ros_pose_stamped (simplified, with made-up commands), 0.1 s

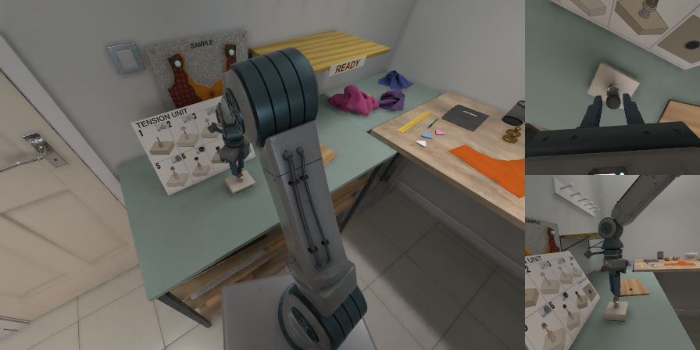R 527 126 95, 0 0 -100, 79 -61 0, 34. Base. Camera 1 136 642, 65 -12 -75, -19 -98 0
pose: {position: {x: 0.5270, y: 0.1263, z: 0.0951}, orientation: {x: 0.898, y: 0.439, z: -0.003, w: 0.000}}
gripper: {position: 0.0342}
base: {forward: 0.0000, left: 0.0000, turn_left: 0.000}

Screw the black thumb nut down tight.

pose: {position: {x: 0.5275, y: 0.1256, z: 0.0957}, orientation: {x: 0.754, y: 0.657, z: -0.001, w: -0.001}}
base: {forward: -0.0001, left: 0.0000, turn_left: -0.001}
